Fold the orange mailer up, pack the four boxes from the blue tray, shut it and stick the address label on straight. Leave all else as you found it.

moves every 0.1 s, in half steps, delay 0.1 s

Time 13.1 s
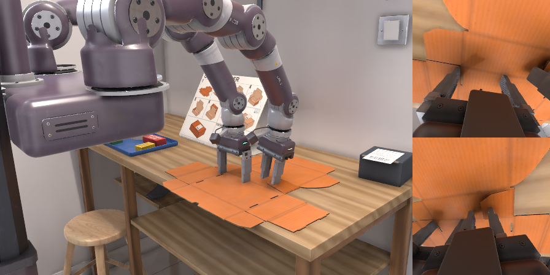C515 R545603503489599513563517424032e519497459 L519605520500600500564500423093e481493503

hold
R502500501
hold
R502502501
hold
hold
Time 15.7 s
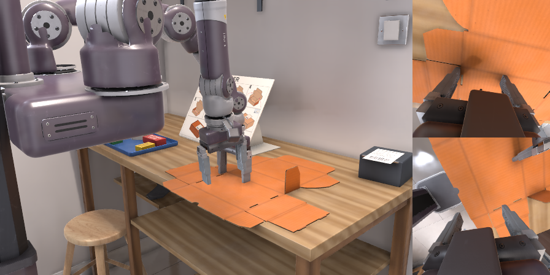C515 R510586469508599515586485549092e497461448 L519605520500600500564500423094e481493503

R482530501508482493500
R480528502509482495500
R485530503508484493500
R492536504511492493500
R495534503509498495500
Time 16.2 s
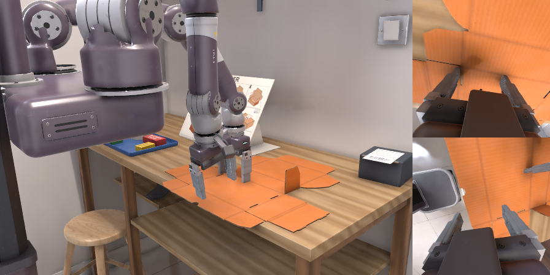C515 R505595470513596525576475560092e494471450 L519605520500600500564500423094e481493503

R498518503
hold
hold
R502516504
R504536508
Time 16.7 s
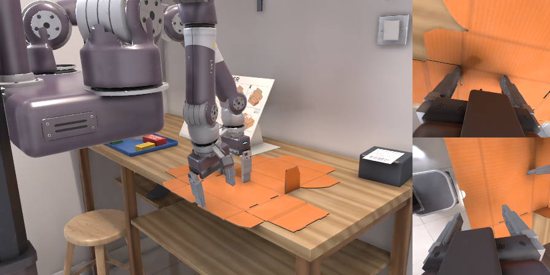C515 R505597470514595527575472560092e494473451 L519605520500600500564500423094e481493503

R505546509
R508544509 L493516499
R511526509 L491516498502502504500
R514506511 L490516497502504504500
R511488509 L488516496503506502500
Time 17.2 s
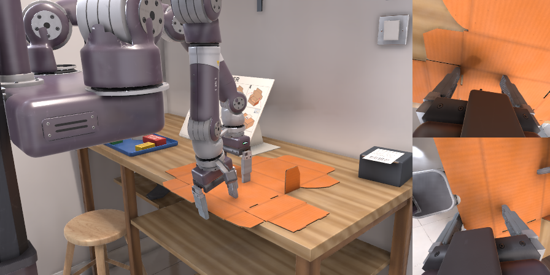C515 R507607473514595527575473560092e496483453 L519605520500600500563500423094e481493503

R508478506
R511466509 L487516495
R513460513
R519452518500500497500
R527450527
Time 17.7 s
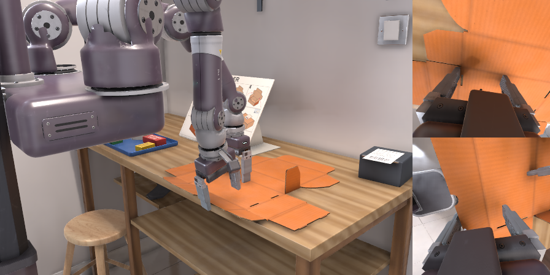C515 R509599474513596525575474561093e497475452 L519605520501600501563500422094e481492503

R538454535494502501500 L488518496501502506500
R546462539488502506500
R552472538484502508500
R555484533484502508500 L490516497
R558498530487502507500e538516517
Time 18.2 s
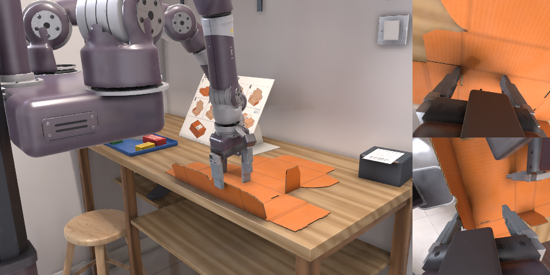C515 R519591481509598515576484563092e500470452 L519605520501600501563500422094e481493503

R557510527487502507500e541530519 L490516497502500504500
R553524526489500507500
R547532524492500504500 L491516498
R535534520 L491516498502500504500
R523534516
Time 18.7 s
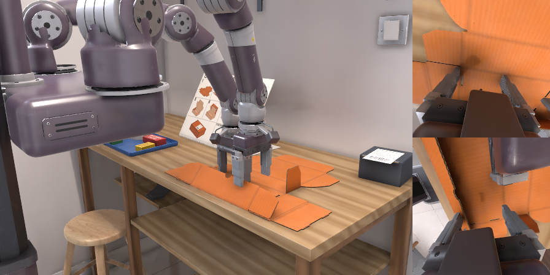C515 R532597488502600504577496564093e509480457 L519605520501600501564500423094e481493503

R515524510
hold
hold
hold
R509514505
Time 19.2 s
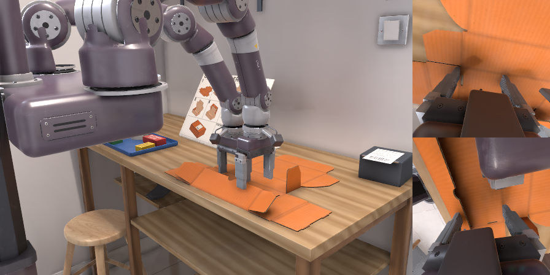C515 R532598488500600502577498564093e510483457 L519605520501600501564500423094e481493503

hold
hold
hold
hold
R508510503504500495500
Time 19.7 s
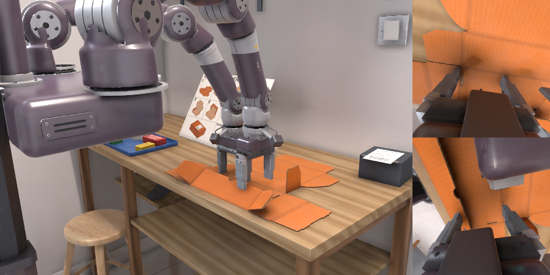C515 R533599489501600503577498563093e510483458 L519605520501600501564500423094e481493503

R506504502
R500488497504496495500 L493516499
R489470491504494495500 L493518499
R471460482
R454460471502498497466
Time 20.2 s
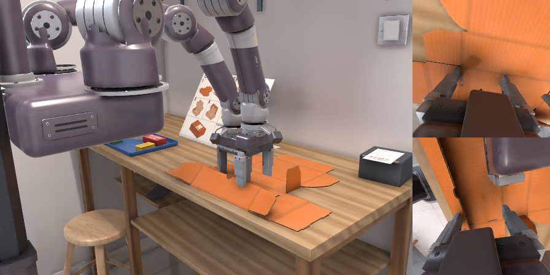C515 R530594486502600504576496565092e508477456 L519605520500600500564500423094e481493503

R446464452
R447464435498500499500
R449466417496500502500 L493518499
R450474405
R459486397495500503500
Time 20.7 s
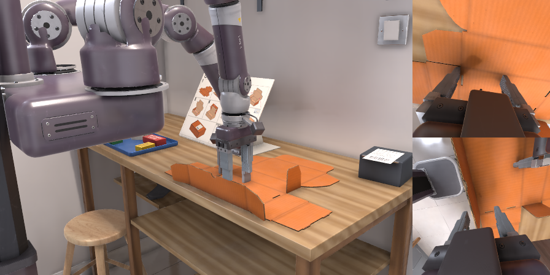C515 R518586471503600504576495565058e503465451 L519605520500600500564500423094e481493503

R468500391e503484454
R476518397495500503500
R479536413
R487552449
R500556480498500503500
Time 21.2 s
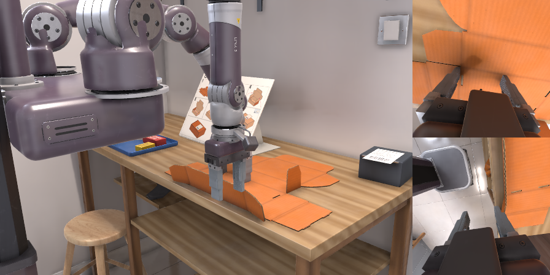C515 R511592447501600501576499566058e506465442 L519605520500600500564500423094e481493503

R529536492 L493518499
R551512494
R565500505
R565496521
R554496535
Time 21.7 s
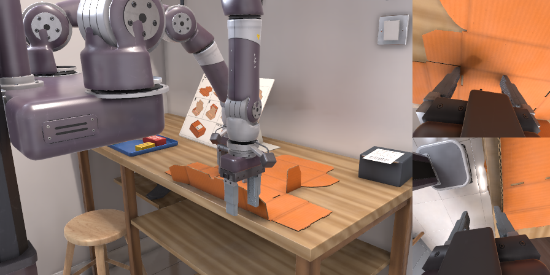C515 R523597447500600500576500566058e516470442 L519605520500600500564500423094e481493503

R539498544
R525498553
R512498560
R496500570 L493518499502500504500
R475504567
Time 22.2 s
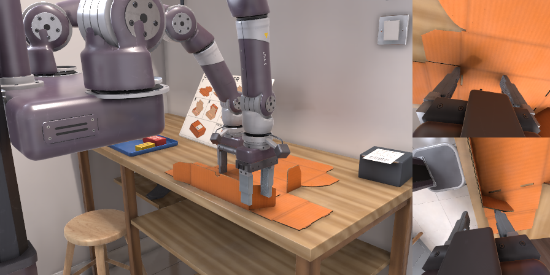C515 R529596458500600500576500565057e516471446 L519605520501600501564500423093e481493503

R457500558
R449498546500498500478
R461496530
R478496516
R492498507
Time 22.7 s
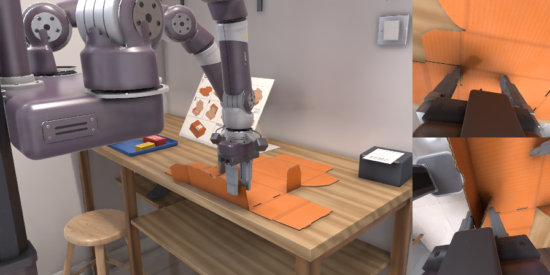C515 R519596470500600499575500566036e507472454 L519605520500600500564500423093e481493503

hold
hold
R500500500500500500490
R500500500500500500490
R499500502500500500489
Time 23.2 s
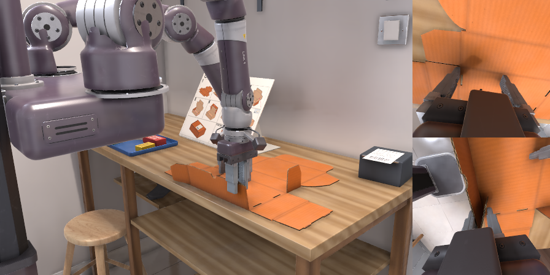C515 R519596470500600500575500566026e507472455 L519605520500600500564500423093e481493503

hold
R500502500
hold
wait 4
R500494503500500500534
R504482508
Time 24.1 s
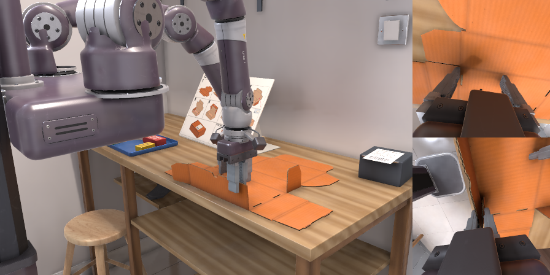C515 R519595471500600500575500566031e506472455 L519605520500600500564500423093e481493503

R510458513
R516440518500506500532 L491514498
R521452532500538500500 L490494500
R522478543500572500500 L484470500502500504465
R520496546498590499500 L469440501
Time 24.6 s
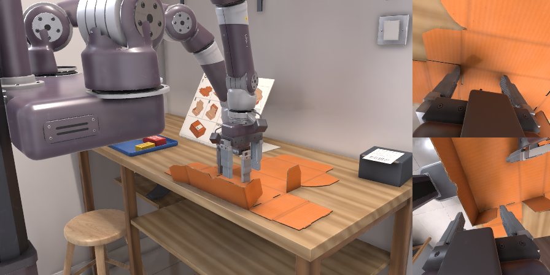C515 R523586476500600500586500551082e506465453 L518604520499600500564501423094e481492503

R518500545500594497500 L448422495502504501500
R517506544500596497500 L436418491500520500500
R515514540500598497500 L433422488500540500500
R510528533500598497500 L431436481499560502500
R503542522501594498500 L428454472498574503500
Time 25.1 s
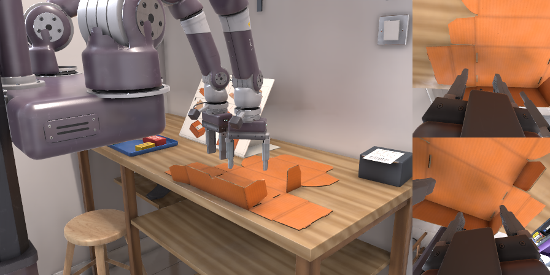C515 R528588488501600499595499468082e506470458 L505586518501600502548501412058e475470503

R499556512501578498500 L424478461498580503500
R496562505501556498500 L423496452499580502500
R496560502501528498500 L422504447499580502500
R496552499 L422506447499578502500
R498536499 L425506449499576502500
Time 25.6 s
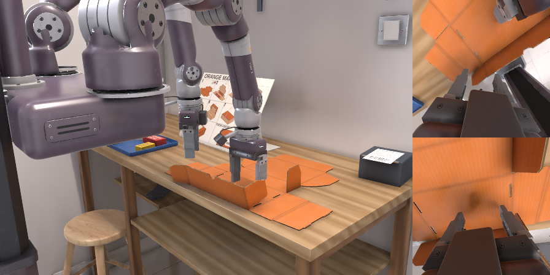C515 R528602491501600498567498425082e507484461 L486583507500600501479501402058e469459499

R498520499501500498500 L429508452499574502500
R498512499 L435520454499568502500
R498514496 L441534459500558500500
R498514496 L460550474500536500500
L482558494500514500500
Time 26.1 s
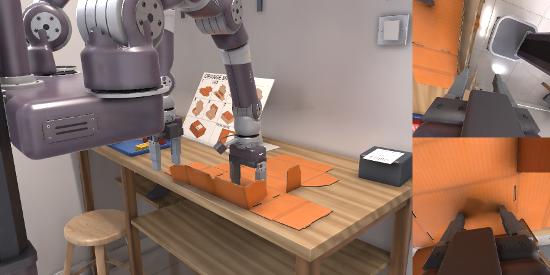C515 R527606491501600500566499425081e508489462 L469590495500600500426500433058e466464494

L496542522
L499516547500500500500
L510502561e491502551
L525500563e498502544
L536498551
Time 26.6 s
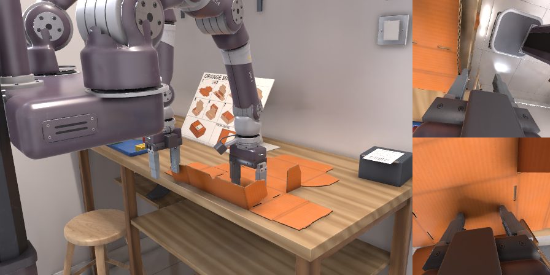C515 R527606491501600500566500425081e508489462 L470596506500600500425500434058e466470504

L544498537
L552498521
L561498510
L565498492
L560498476
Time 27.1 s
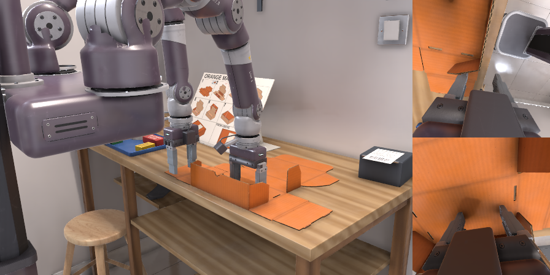C515 R527606491501600500566500425081e508489462 L482596511499600500425499433058e468471504

L550498455
L538498441500500500478
L525496451
L517496472498500499460
L509498489
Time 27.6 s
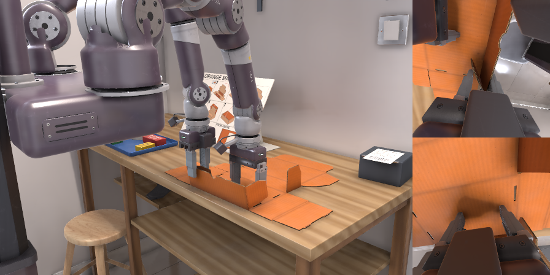C515 R527606491501600500566500425081e508489462 L493595500500600500426500433017e474472494

hold
L501500498500500500497
hold
hold
hold
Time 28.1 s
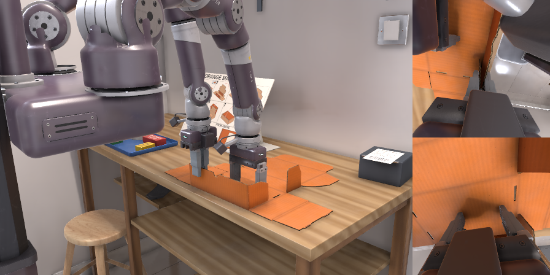C515 R527606491501600500566500425081e508489462 L494595500500600500425500433014e474472493

hold
L500500500500500500536
L502494501
L503482505
L509456515
L515438530500492500540
L528452555498460499540
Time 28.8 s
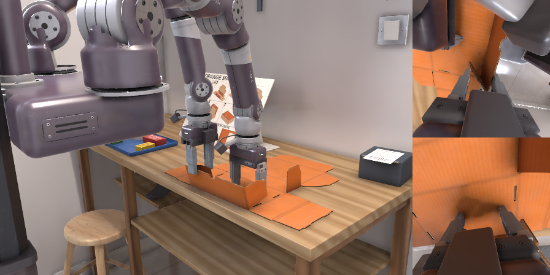C515 R527606491501600500566500425081e508489462 L495591501500600500425500433050e473468494

L540478579497426500512
L545498591496408502500
L547502595496406502500
L546502594499406502500
L544506593500404500500
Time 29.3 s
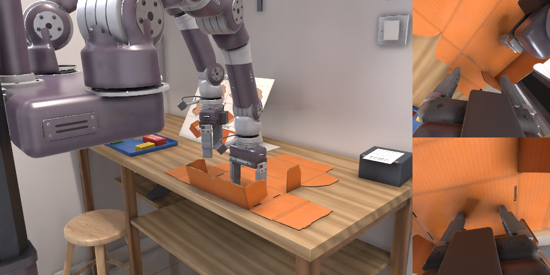C515 R528606491501600500566500425081e508489462 L504585521500600497477497403092e472469505

L542524586498406499500
L538544575498408499500
L523564548500422500500
L511576521500442500500
L503568505501468498500
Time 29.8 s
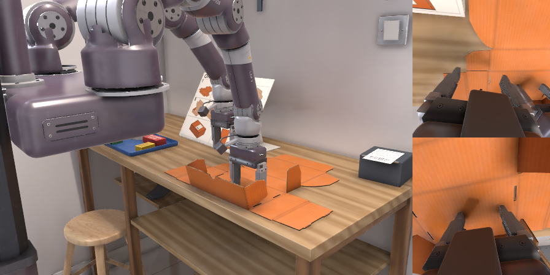C515 R528606491501600500566500425081e508488462 L514593541502600496556495417092e472487515

L500552500
L500534500
L498522499
L500510500
hold
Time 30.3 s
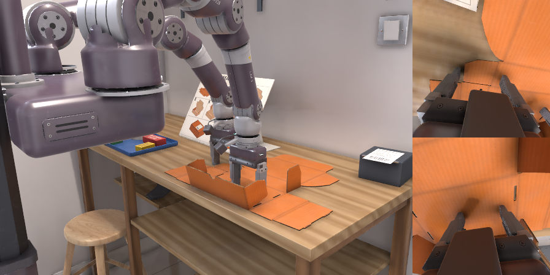C515 R528606491501600500566500425081e508489462 L514605542503600496567495426092e473499516

hold
R498514496 L505500494
R498514493 L510498490
L511498489
L509498489
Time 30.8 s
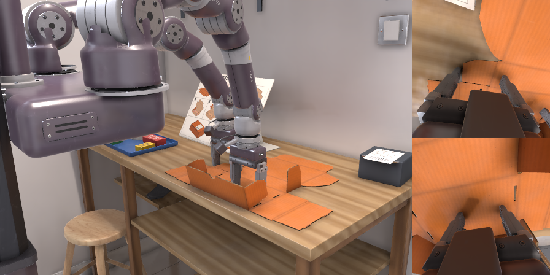C515 R528606491501600500566500425081e508489462 L515605541503600497567496426092e473499515

L505496491
L503494492
L505490494
L505486494
L506482492
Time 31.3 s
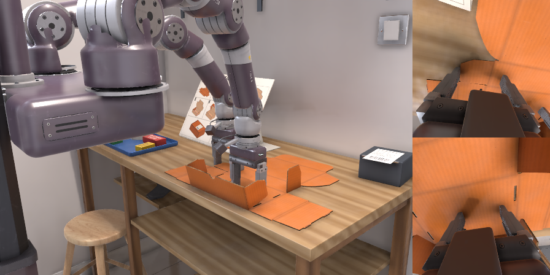C515 R528606491501600500566500425081e508489462 L516604540503600497566496425094e474498515

L507480491
L510476487
L511472486
L514470483
L517470478
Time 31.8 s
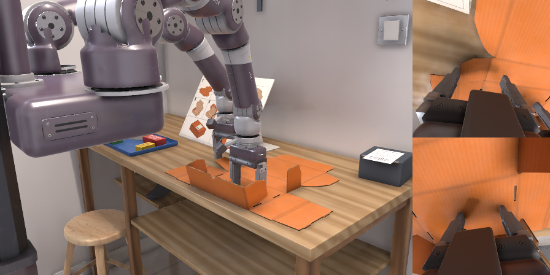C515 R528606491501600500566500425081e508489462 L517599539503600498567496425094e474493514

L520470475
L523474470497500498500
L527476465495500496500
L532480462
L532490462495500496500
